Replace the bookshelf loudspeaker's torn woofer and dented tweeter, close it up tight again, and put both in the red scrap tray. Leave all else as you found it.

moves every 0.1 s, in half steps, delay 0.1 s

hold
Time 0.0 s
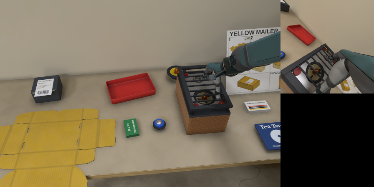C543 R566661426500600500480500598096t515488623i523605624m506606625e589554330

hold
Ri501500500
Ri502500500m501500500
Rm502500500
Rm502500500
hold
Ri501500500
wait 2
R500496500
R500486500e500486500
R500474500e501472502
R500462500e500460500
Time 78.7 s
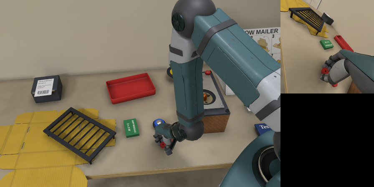C543 R519708393500600500443500582016t515530624i524561625m506561625e531568382

hold
Rt500505499i500497500m500498500
Rt500501500i500500501m500499500
Rt500498500i500502500m500502500
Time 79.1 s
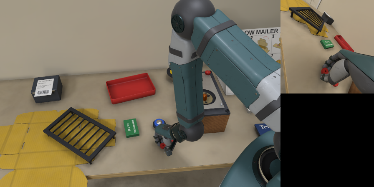C543 R519708393500600500443500582016t515530624i524562625m506561625e530568382

Rt500496500i500505500m500504500
Rt500494500i500507500m500507500
Rt501494500i500507500m500507500
Rt501494500i500506499m500507499
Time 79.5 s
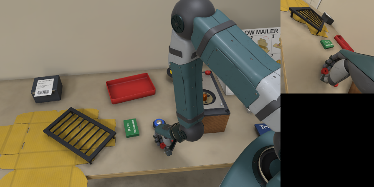C543 R519708393500600500443500582022t514528624i524565625m506565625e530568382

Rt501495500i500505499m501505499
R502494500i500502500m501501500
R502480500i500499501m500498501
R500460500t500501501
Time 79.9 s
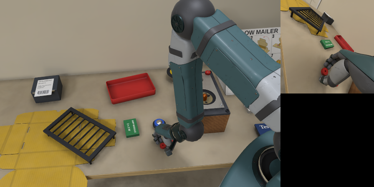C543 R519708393500600500443500582034t515523624i524571625m507571625e531568382

R500438500i500498500
R500420500t500499500i500502500m500503500
R500404500
R500396502498504501500
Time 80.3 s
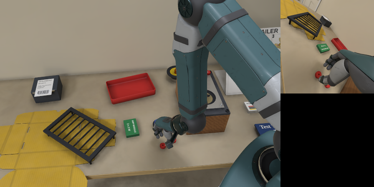C543 R519696393500600500443500582032t515523625i524570625m506570626e534555377

R500394506495508503500
R505402522488524507500
R510414542477548517500
R515436564467572525500
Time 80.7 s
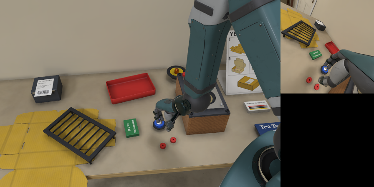C543 R519674395497600496451502587037t515521624i524572625m506573625e545533363

R520464577462588530500
R528484587462596530500
R535494591462600530500
R541496591464602528500
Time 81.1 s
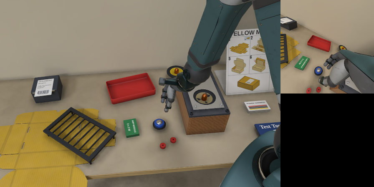C543 R522664409469593481507522597037t515521624i524572625m506573625e554528361

R550496591469604527500
R555496592471604526500
R560498589472602522500
R563498586474600520500
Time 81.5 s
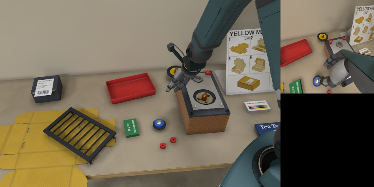C543 R530662429440580496563551559037t515521624i524572625m506573625e559532368

R566498582477598517500
R571498577478598515500
R572498574481594512500
R573498570481592510500
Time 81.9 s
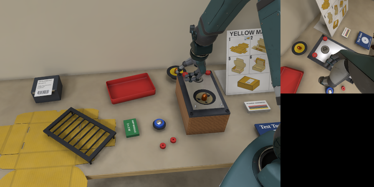C543 R543662447438573528575565495037t515521624i524572625m506573626e564537375

R576500566482590508500
R577504562482590506500
R578508559484588504500
R567516545487572501500
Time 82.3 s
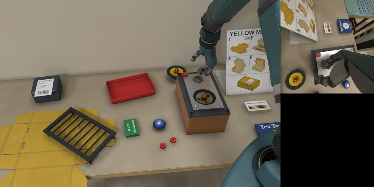C543 R560662462462576553549565441037t515521624i524572625m506573625e569545383

R543524527492546500500
R521524514496524499500
hold
hold
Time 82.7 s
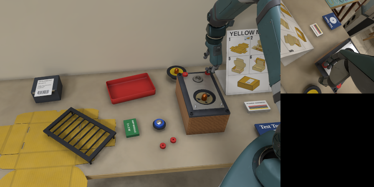C543 R572666469483580557522560423037t515521624i524572625m506573625e573554390

hold
hold
R500500500500500500500
hold
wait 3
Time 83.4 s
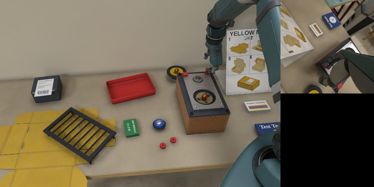C543 R572667470484580558522560423037t515521624i524572625m506573625e573554390

R500508498
R500516498
R499524504
R496526509500490500500
R493520504500450500500
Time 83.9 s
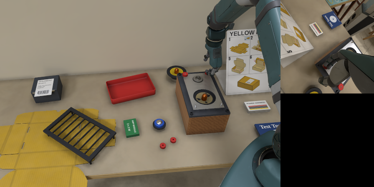C543 R572669469484580558522560423037t515521624i524572625m506573625e573556391

R489518503502406500500
R487516503502382500500i500504501m500504501
R486514499502378500500i500506501m501506502
R487514495502378500500
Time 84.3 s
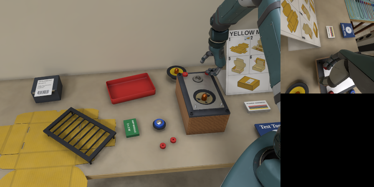C543 R571670469459580544554560441033t515521624i524568624m506568624e575556391

R487516493500378500500i500507502m501507503
R490516489500376500500
R491516485500376500500i500507502m501508503
R496516484500378500500i500508502
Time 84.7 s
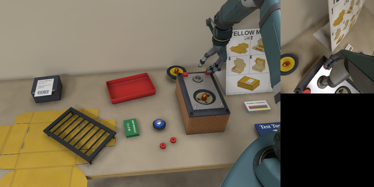C543 R569670465441580490579560514034t515521624i524570625m506569624e577558392

R499518485498378500500m501508502
R503518486498378500500i500509501m501509502
R506518485498378500500
R507516487496378499500i501510501m501510502
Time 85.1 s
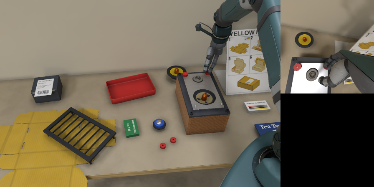C543 R571670463471581448538559571034t515521624i524570625m506570625e577562394

R511516490496378499500m501510503
R512516495496378499500i500510502
R513516497496380499500m500510503
R512516501496378499500i500510502
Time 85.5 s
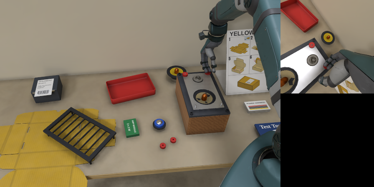C543 R573670462517581444478559578035t515521624i524571625m507571625e575564395

R512516503496378499500i500510501
R511516507496380499500i500510501
R510516509496380499500i500510501m500509502
R506516510496378499500
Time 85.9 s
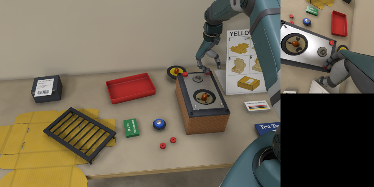C543 R576669464558580484423560523037t515521624i524572626m507573626e573564394

R503516511496378499500
R501514511498378500500i500509501m500508502
R500514510498380500500
R496516509498378500500
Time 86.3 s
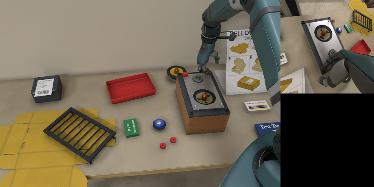C543 R576669468549580535434560455038t515521624i524573626m506573626e571561393

R494512507500386500500m501507502
R496502501500428500500
R497490495500480500500m501506501
R500490492500544500500i501506500
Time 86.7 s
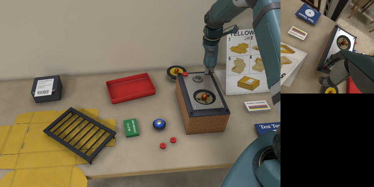C543 R574669470513580559482560422039t515521624i523574626m506574626e572557391

R499494494500594500500i501502500m500499499
R500498498500616500500i500494499m500495498
R502502499500620500500i500493499m500494499
R503500497500620500500i500494499
